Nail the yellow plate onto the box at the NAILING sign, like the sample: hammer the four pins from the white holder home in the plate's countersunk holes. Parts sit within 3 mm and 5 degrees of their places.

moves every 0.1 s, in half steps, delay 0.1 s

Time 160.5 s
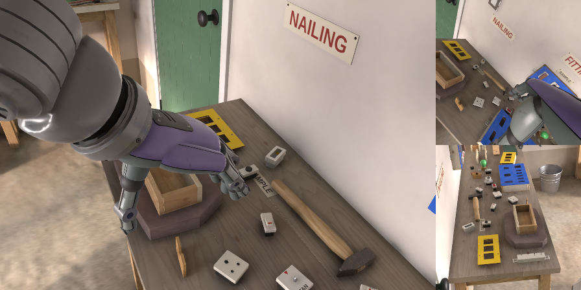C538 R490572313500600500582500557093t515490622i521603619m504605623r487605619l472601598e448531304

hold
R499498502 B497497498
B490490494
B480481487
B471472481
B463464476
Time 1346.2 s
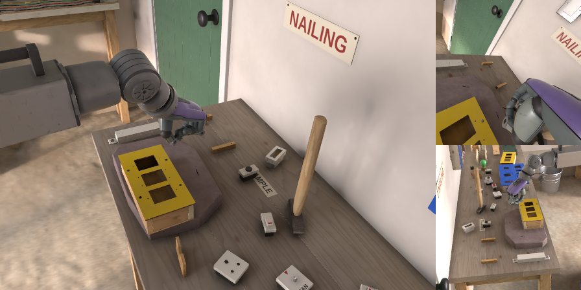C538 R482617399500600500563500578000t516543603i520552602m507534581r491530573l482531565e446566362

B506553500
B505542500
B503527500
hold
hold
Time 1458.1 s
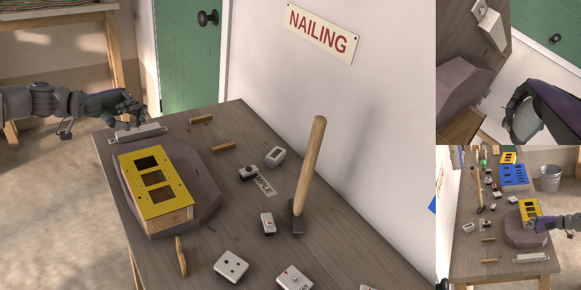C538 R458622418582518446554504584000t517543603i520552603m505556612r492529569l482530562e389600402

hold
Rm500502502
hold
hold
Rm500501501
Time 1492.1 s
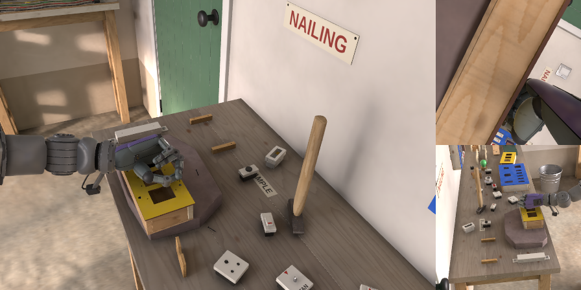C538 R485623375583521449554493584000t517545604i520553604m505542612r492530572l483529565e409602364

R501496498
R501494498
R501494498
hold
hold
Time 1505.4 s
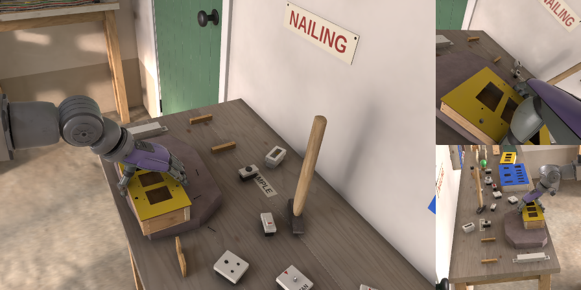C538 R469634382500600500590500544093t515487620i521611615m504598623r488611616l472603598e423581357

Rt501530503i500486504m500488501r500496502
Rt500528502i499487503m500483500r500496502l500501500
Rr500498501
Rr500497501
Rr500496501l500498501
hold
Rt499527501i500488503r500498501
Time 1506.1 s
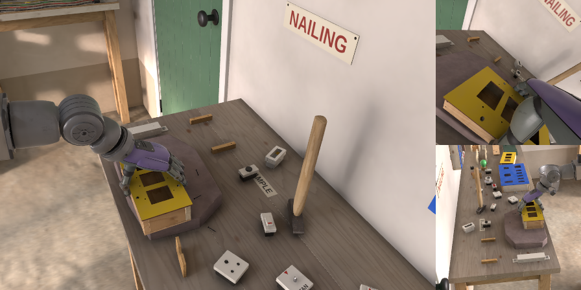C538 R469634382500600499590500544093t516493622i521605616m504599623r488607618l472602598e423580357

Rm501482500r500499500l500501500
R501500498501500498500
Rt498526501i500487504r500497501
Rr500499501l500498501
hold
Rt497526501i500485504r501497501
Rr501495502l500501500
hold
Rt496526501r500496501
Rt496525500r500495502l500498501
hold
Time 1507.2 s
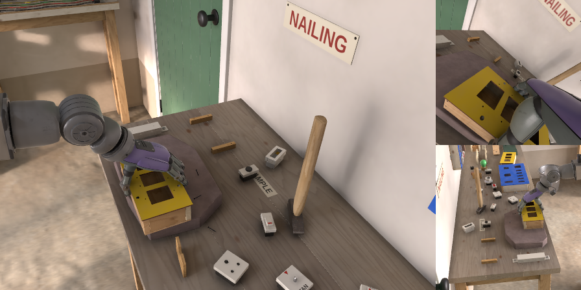C538 R469634382500600500590500544093t516494622i521607616m504600623r488608618l472602598e423580356

R500502500t495525500r500497501
R498500503m501481500r500495502l500501500
R495500511
R491500521
R485500531r501493502l500498501
R480500537
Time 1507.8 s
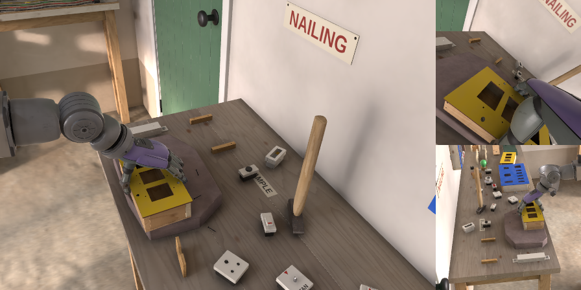C538 R468634385500600500590500544093t514494622i521607616m504600623r488609617l471603597e423580358

R479500543
R478500545r500496502l500499500
R476500547
R478500545
R479500543t498524500r500492503
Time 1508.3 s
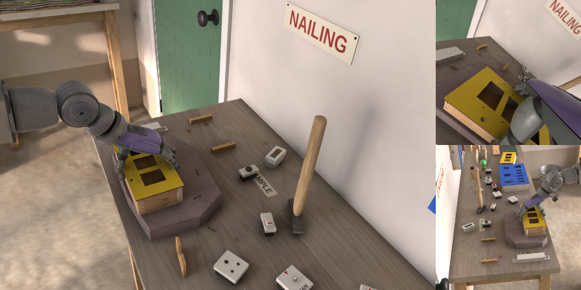C538 R463634396500600499590500544093t514494622i521607616m504600623r488610617l471602597e419580367

R482500538
R486500529
R492500516
hold
Rt498523500r500491503
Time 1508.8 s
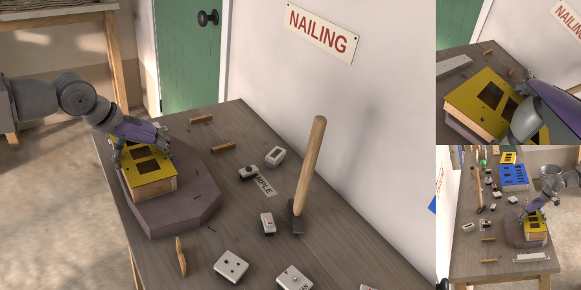C538 R460634403500600500590500544093t514494622i521607616m504600623r487609618l471602597e416580373

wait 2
Rt499511501i500493502m500490501r500496501
Rt499500500i500501500m500501500r500501500l500501500
Rt500499500
R498500499i500500499r500501500l500501499
Rt500500501m500499500l500502498
Rt500499500i500500499m500500501r500500499
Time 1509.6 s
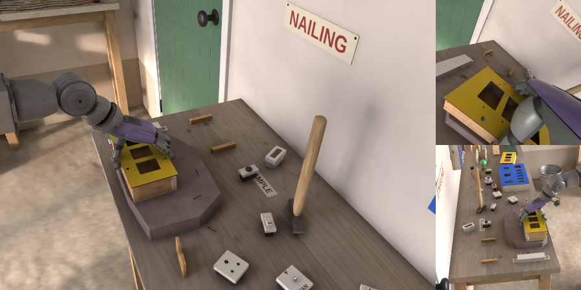C538 R460634403500600500590500545093t514491622i521610615m504603623r487612617l471603597e416580373

Rt500496499i500505497m500504500r500503498l500504497
Rt501492496i500511493m500510496r501505496l500507495
Rt504487493i500513491m500515491r501505495l499510492
Rt501490495i500508494m500511493r500505496l500507494
Rt497496497i500503498m500505496r500503498l500503497
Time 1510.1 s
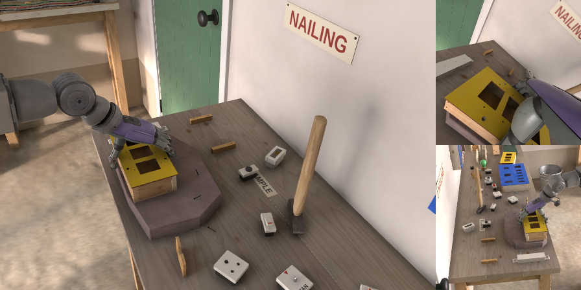C538 R460634403500600500590500544093t515482618i521619609m504613619r488616613l471611591e415581374

Rt499501500i500499501m500499500r500501500l501499501
Ri500498502m500499501r500498501
Ri500497502l500498502
Ri500497502
Ri500497502l500499501
Ri500497503
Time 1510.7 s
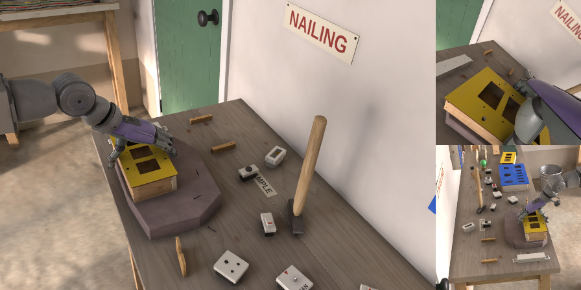C538 R460634403501600500590500544093t515478616i521619609m504617616r488617612l471612590e415581373

hold
Ri500498502
hold
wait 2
R499488497
R499476497
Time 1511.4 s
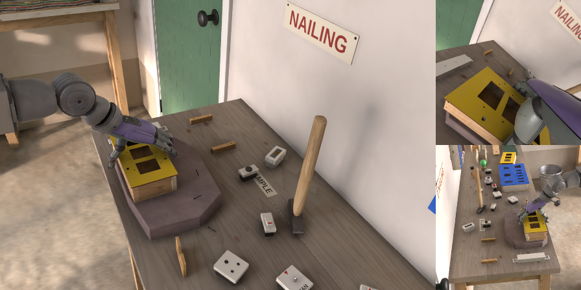C538 R460634403501600500590500544093t515479616i521615612m504617616r488617612l472612590e415581373

R499458497
R502446497
R510434492
R519430486
R528426480
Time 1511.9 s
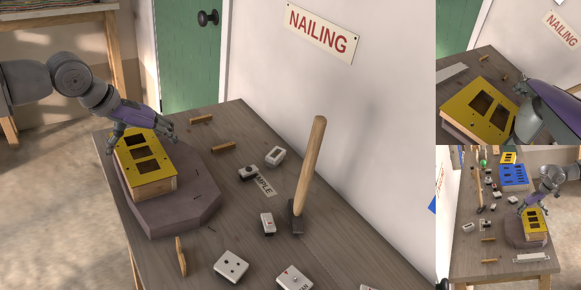C538 R461622402501600500590500544093t515479616i521615612m504617616r488617612l472612590e416572373

R534426474
R535428473
R534434474
R525450480
R516468487
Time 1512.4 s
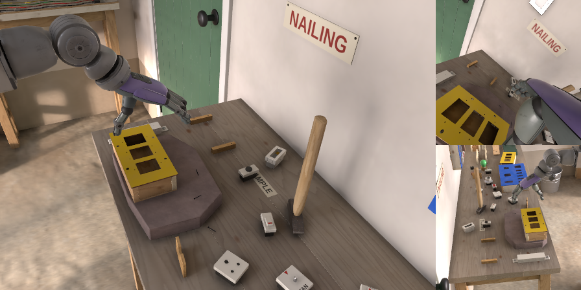C538 R469605397500600500590500544093t515479616i521615612m504617616r488617612l472612590e423558369

R507484493
hold
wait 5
Ri500499501m500499500
Rt500502502i498497503m500486504r500493503l500499501
Rt500506504i496492505m500453500r499469507l501483510
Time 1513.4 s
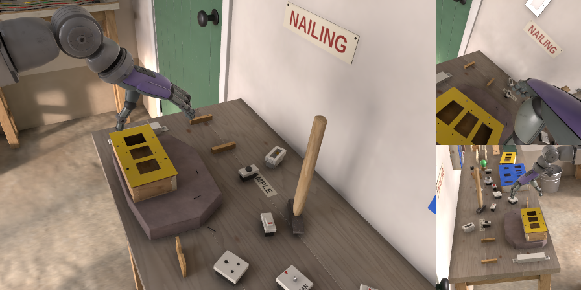C538 R470602396501600500590500544093t515479616i521615612m504617616r488617612l472612590e425555368

Rt498510505i495490505m501432483r501431491l503452512
Rt501509504i496491504m502437468r503427470l508430492
Rt503506502i498495502r504449465l509441474
Rl507467473
Rt499501500m501496494l504489481
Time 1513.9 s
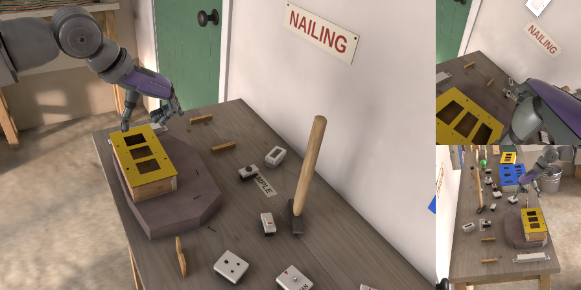C538 R470602396501600500590500544068t516489622i516604618m505540593r490538592l478544591e425555368

Rr500498497
R502500497500504500500t498506500i500497501r500498494l502498495
R507502493501512503500t500509500i500494502
R512506489501524503500t500511500i500491502l500500499
R517510485501534503500t500510499i500490502
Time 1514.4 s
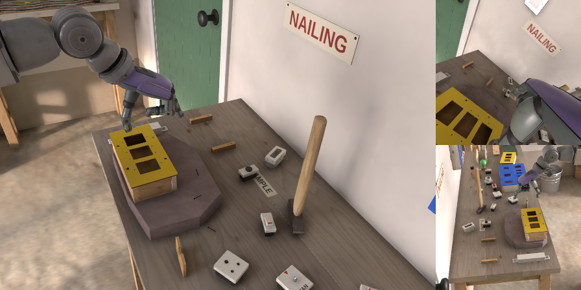C538 R471602395500600500591500541059t515495622i515601619m506536587r491532580l482532571e425555368

R519512482501538503500t500511493i500491500
R520512480502540504500t500511487i500492495
R520512480502540504500t500509487i499491490
R522512481501542503500t501509490i501491485
R522512481499542504500t501509494i501490489
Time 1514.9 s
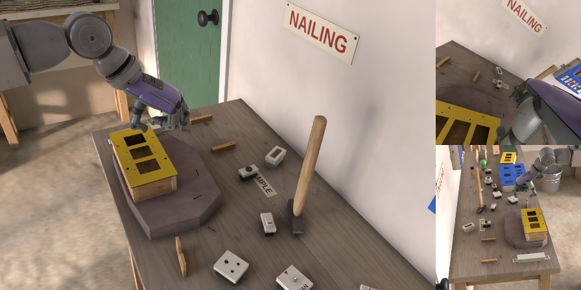C538 R476606391497600502599503511034t516512611i515586617m506536587r491531579l482532571e428557371

R521510483499540504500t502510496i502490493
R519510482501540506500t501510498i501490498
R519512482502540504500t501511499i501490499
R520512480501540503500t500510499i501490499
R522512481499540504500i501490499
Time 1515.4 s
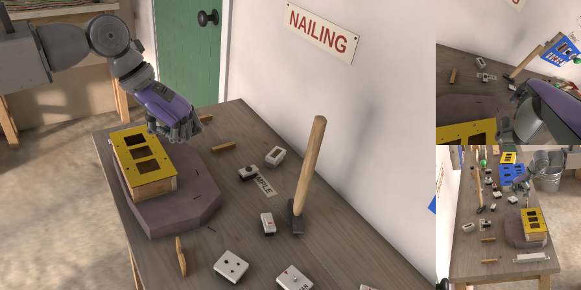C538 R481609387494600505597507476011t517527604i517570605m506536587r491531579l482532571e434558375

R521512483499540504500t500504500i501495500
R521512483501540503500t500503500i501496499
R520512480501540503500t500498499i501496498m500500499r500500498l501500499
R520512480501540506500t500495500i500499500m500500499r500500499l501500500
R520516480501540506500t500499500i500499500m500501500
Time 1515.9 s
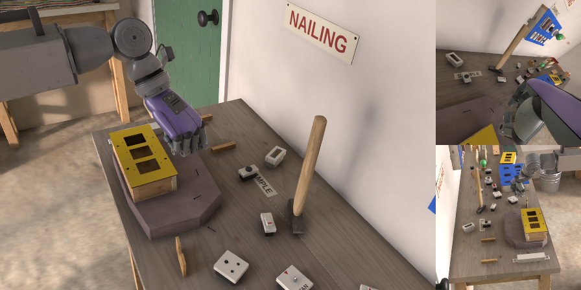C538 R486612383493599508582510444000t517535604i519561604m506536587r491531579l482532570e443561379

R520522480502540504500i500499500m500500501l500500501
R517532485501534503500t501508497i501493496m500499498r501499496l500499498
R512544489501524503500t500501500i500501500m500499500r500500499l500500501
R506550494499512502500t500501500i500501500
R501550496500504500500i499504502m500501501
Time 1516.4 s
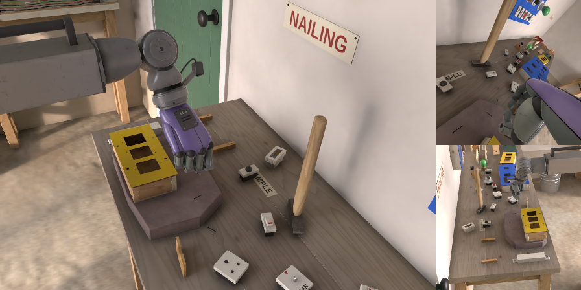C538 R491619379492599511562514422000t518536602i519556602m506536586r491531577l482532569e452566381

R499548497t500500501
R498548499
R498548499500500500500
R498546499
R499542497
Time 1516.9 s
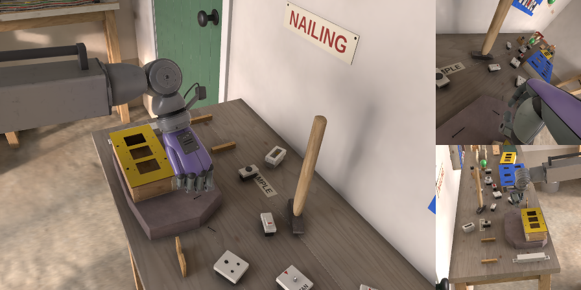C538 R491632379492599511560514421000t518536604i519560604m506537587r491532578l482532570e453577381

R499536497
R498524499
R500510500
hold
hold
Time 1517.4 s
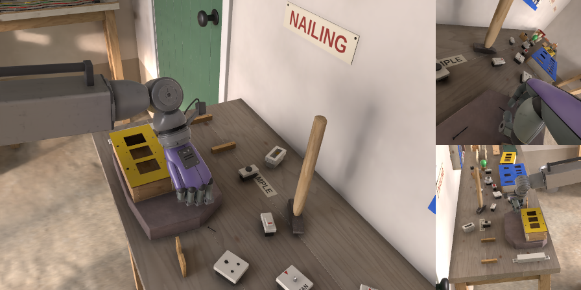C538 R491640379492599511560514421000t518536604i519560604m506537587r491532578l482532570e453584381

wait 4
R498502499
R498508499
R498510499
R499508497500502500500
R499504497
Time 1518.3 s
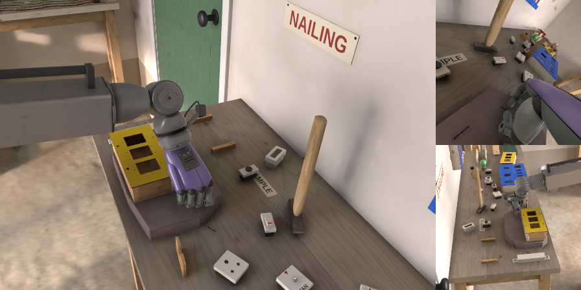C538 R491642379492599511560514421000t518536604i519560604m506537587r491532578l482532570e453585382

hold
hold
R498498499
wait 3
R497498498
hold
hold
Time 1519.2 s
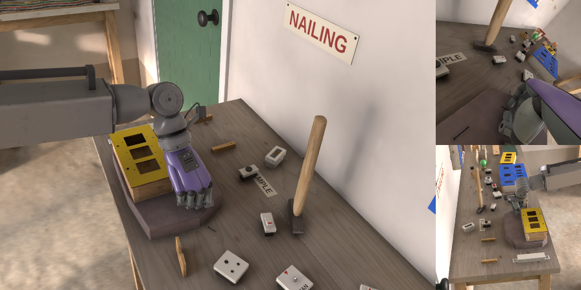C538 R491643379492599511559514421000t518536604i519560604m506537587r491532578l482532570e453586382

R499498497
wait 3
R498500499
R498504499
R498506499
R498506499
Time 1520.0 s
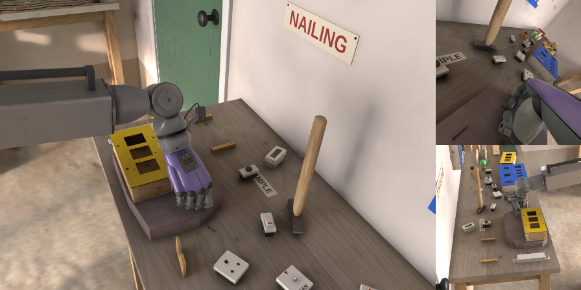C538 R491643379492599511559513421000t518536604i519560603m506537587r491532578l482532570e453586382

R498506499i500501502
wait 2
Ri499502503
hold
Ri499503504
R499504502
R499502502i499504504
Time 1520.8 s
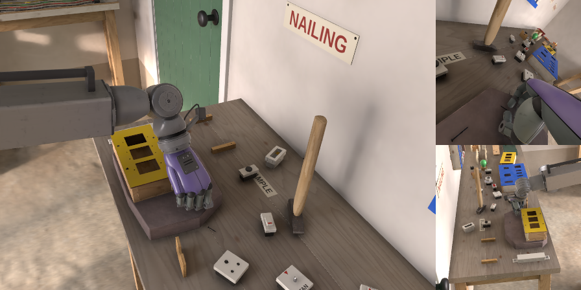C538 R491643379493599511559513421000t518536604i519559603m506537587r491532578l482532570e453586381

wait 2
R498504499i499504503
hold
R498502499
hold
Ri499505503
hold
Ri498505503
hold
Rt500502500i500500501
Rt500502499i500499500
Rt500505498i501496498m500499498r500499497l501500498
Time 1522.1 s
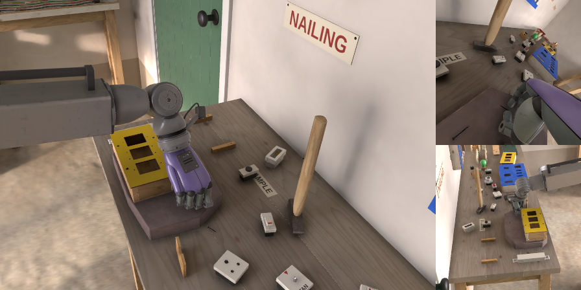C538 R491643379493599511559513421000t518536604i519560604m506537587r491532578l482532570e453586382

Rt500507496i501493496m500498496r500499496l502499496
Rt501507496i502493496m500498496
Rt500498502i500502502m500501502r500500501l500501502
Rt500496502i499504503m500501503l500501502
R500500500
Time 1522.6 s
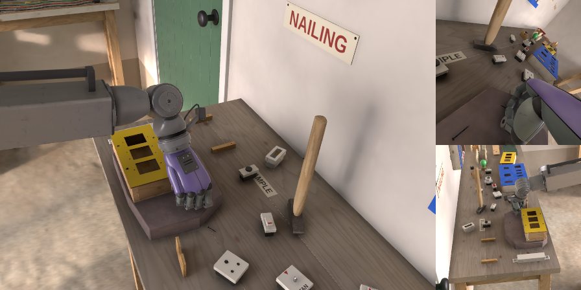C538 R491643379492599511559513421000t518542601i520554602m506535583r491531576l483531567e453586381

Rt499497503l500501502
R498502499
hold
R499504497i500502501
Rt500498502i499502501l500500501
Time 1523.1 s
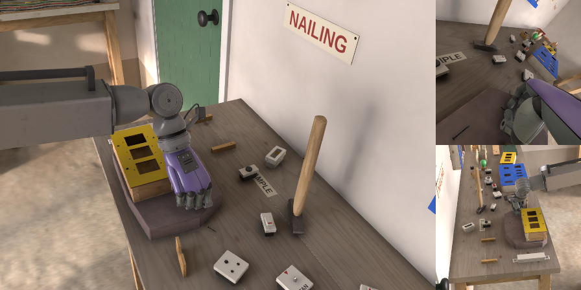C538 R491643379493599511559513421000t517539603i519557603m507536586r491531578l482533570e453586382

hold
Rt500497502i499503501
Ri499503502
Rt500497503
Ri499502502
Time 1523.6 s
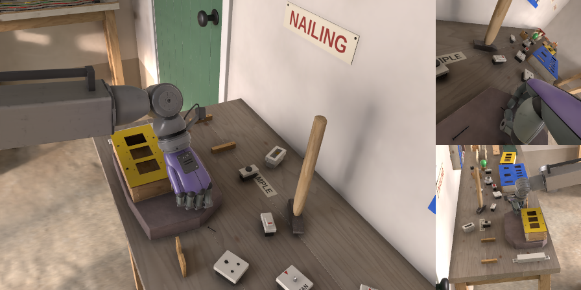C538 R491643379493599511559513421000t517538603i519557603m507536586r491531578l482532570e453586382

Rt500503501i500498500
R498502499t500504501i501496500
Ri501496499
Rt500499500i500499499r500500499
Rt500502499i500497498m500499497r500499496l501499498
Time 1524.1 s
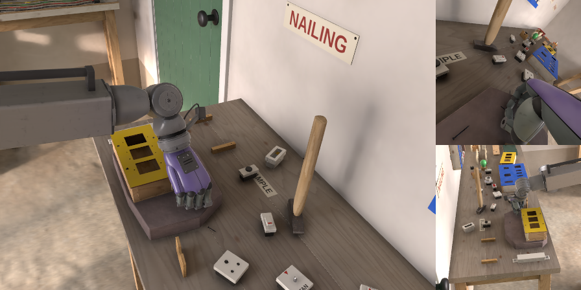C538 R491643379493599511559513421000t518542603i520554603m507536586r491531578l482532570e453586382

Rt501503498i501496497m500498496l502499496
Rt501504498i501495497m500498496r500499496
R499502497m500498496r500499496l502500496
Rt500500501i500499500m500498496r500499496l501499496
Rm500499496r500499496l501499496
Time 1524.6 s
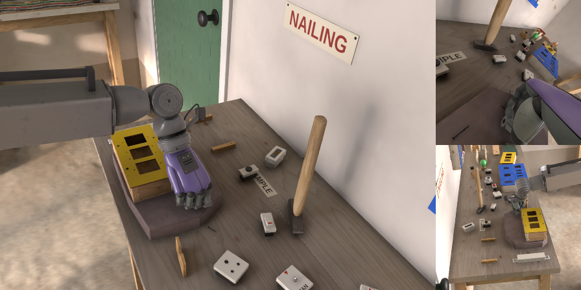C538 R491644379492599511559514421000t518543601i520553602m507534582r491530574l483531566e453587382

Ri500500499r500499496l500500498
Rt500500501i500500499m500501498r500500497l500501500
hold
Rt500501501i501498499m500501500l500500502
Rt500504499i501495497m500500499r500500497l501500500
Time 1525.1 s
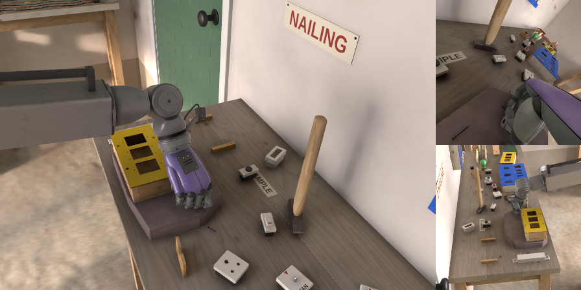C538 R491643379492599511559513421000t518542601i520554602m507533577r491529570l483531562e453587381

Rm500499496r500499496l501500498
Rt500500501i500498499l501500496
Rt500499502i501500500r500500496l501500499
Rt500498502i501500500m500500501r500501499l501500502
Rm500500503r500501501l500500504
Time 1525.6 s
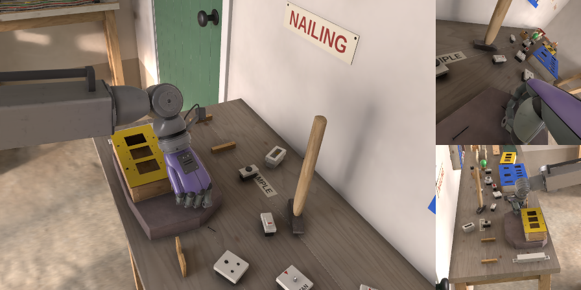C538 R491643379492599511559513421000t518543601i520554602m507533574r492529567l483531559e453587381

R498504499t500501500i500498498m500501504r500501502l500500504
R498498499t500503499i500495497m500501500r500500498l500500501
Rm500500497r500500496l501500498
R500498500501500503500t500502500i500497498m500499496l501500497
Rt500499501i500501500m500499496r500500496
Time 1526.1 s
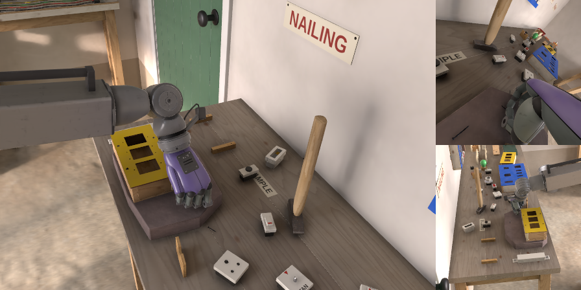C538 R491643379492599511559514421000t517542601i520553601m507534575r492530568l483531561e453586382

R499500497m500500501r500500499l501500501
Rm500500503r499500501l501500503
Ri500499499m500501504r499500503l500500504
Rt501502500i501496498r499500501
Rt501504499i501495497m500500498r500500497l501500500
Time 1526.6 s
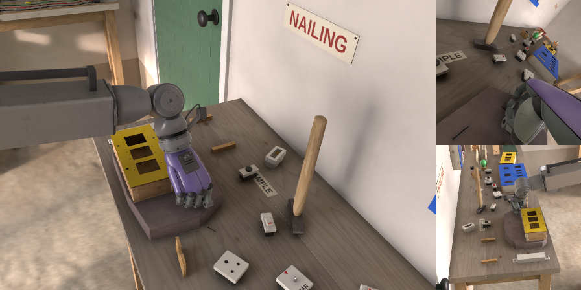C538 R491643379491599511559514421000t517542601i520555602m507533576r492529568l483530560e454586381

Rm500499496l501500498
Rt500499501i499500500m500499496r500500496l501500497
Rt500498502m500500499l501501500
Rm500500502r499500500l501501502
Rt500500501m500501504r500500502l501501504
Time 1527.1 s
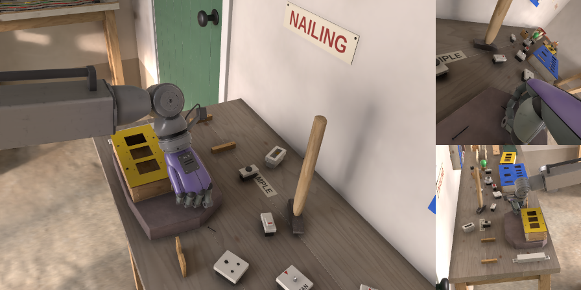C538 R491643379491599511559514421000t517542601i520554602m507533573r492529566l483531559e454586381

R500498500t501502499i501497498l501500503
R500494500t501504499i501496498m500500499r500500498l501500500
R498490499499498497500t500501500i500498499m500499496r500500496l501500497
R498488499t500499501i500501500m500500498l501500499
R498490499t500499501m500500501r499500500l501500502
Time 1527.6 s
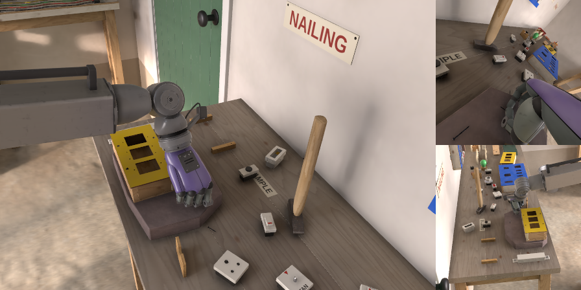C538 R491643379492599511559514421000t518542602i520553602m507533574r492529567l483531560e454586382

Rm500501504r499500502l501500504
Rt500502500i500498499m500501504r499500503l500500504
Rt501504498i501495498m500500501r500500499l501500501
Rt501505498m500499497r500500496l501500498
Rt500501500i500498500m500499496l501500497
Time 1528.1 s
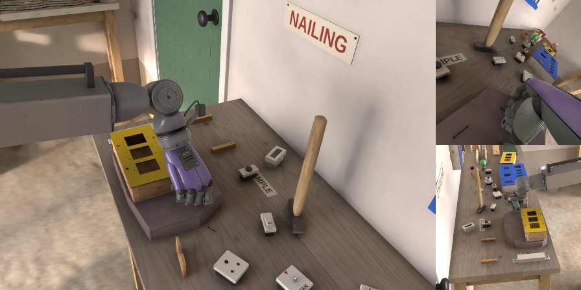C538 R491642379492599511560513421000t517542602i520554601m507534577r492529569l482530562e453585382

Rt500499500i499500500l501501499
Rm500500501r499500500l501501502
Rm500501503r500500502l501501504
Rt500501500m500501504r500500502
Rt501504498i501497498
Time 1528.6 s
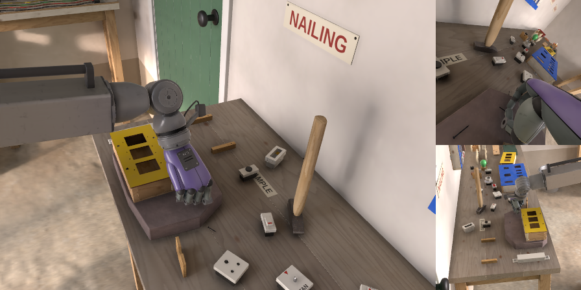C538 R491642379492599511560513421000t517541603i520554602m507533575r492529568l483531560e453585382

Rm500500501
R499496497t501502499i500499500m500501503r499500502l500500502
R499492497t500496502i499505502m499502507r499501506
R499492497t500493502i499508503m499503508r499501507l500500506
R498492499i499506502m499502507r500502506
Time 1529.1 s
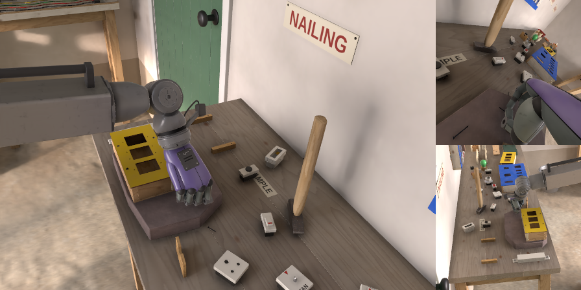C538 R491641379492599511560513421000t518541603i520554602m507534580r491530572l482531563e453584382

Rt500497500m500501503l500501506
Rm500500502l500501502
Rl500501502
Rl500501502
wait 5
R498502499497500498500
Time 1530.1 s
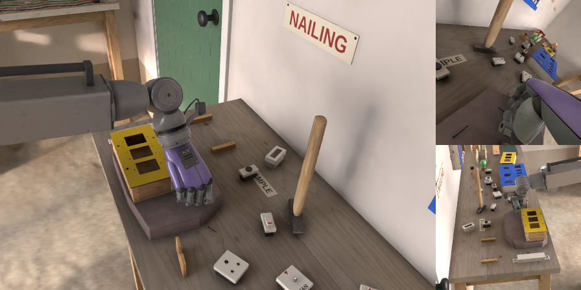C538 R491640379492599511560513421000t518536604i519560604m506536587r491532578l482532570e453584382

R499506502492500495500
R498510503491500492500
R498510503491500492500
hold
R498500499
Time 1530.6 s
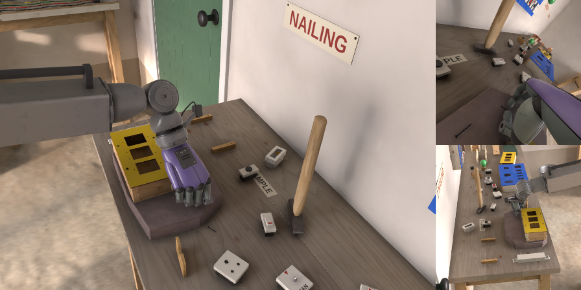C538 R491643380497600505560505420000t518536604i519560604m506536587r491532578l482532570e451587384

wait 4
R499498497
hold
hold
hold
R498500499
R498504499
R499506497
R499506497
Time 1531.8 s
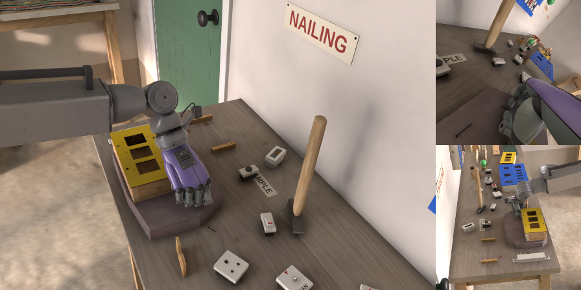C538 R491643380497600504560505420000t518536604i519560604m506536587r491532578l482532570e451588385

hold
R498504499
Ri499502502
hold
hold
Ri499503503
hold
hold
R498502499i499504503
hold
Ri499504503
hold
Ri499504503
hold
Ri498505504
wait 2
Rt500501500i500501501
Rt500503499i500497499m500500499r500499498l500500499
Rt500506497i501494497m500498496r500499496l501499497
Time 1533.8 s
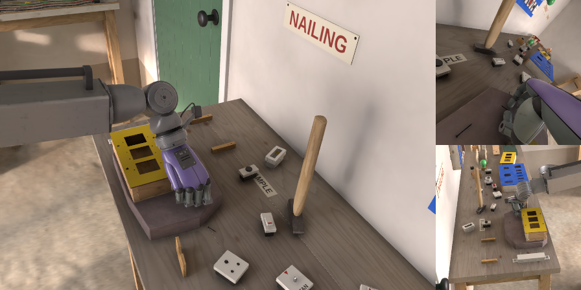C538 R491643380498600504560505421000t518536604i519560604m506536587r491532578l482532570e451588385

R498502499t501508496i502492496l501499496
R498500499t501507497i501494497m500498496r500499496l502499496
Rt500497502i499504502m500501503r500500502l500501502
R499500497m500501503l500501502
R499502497l499501504
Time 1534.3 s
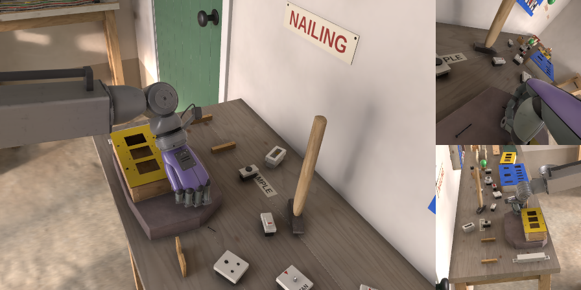C538 R491644380497600504560505420000t518542602i520554602m506534583r492531575l483531566e451588385

R499504497m500501502
Ri499503502m500501501
Rt499499502i499503503l500500502
Rt499498502i499504503
Ri499504504
Ri499505504
Rt500498502
Rt500500501i500501502
Rt500504501i500497501
R498504499i500497500
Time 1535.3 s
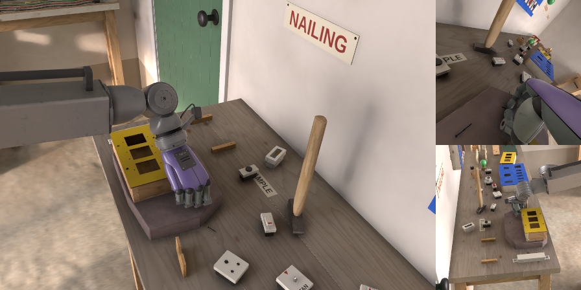C538 R491644380497600504560505420000t518539603i520556602m506536587r492531578l482532571e451588385

R498504499
hold
hold
R499502497
Rt500502501
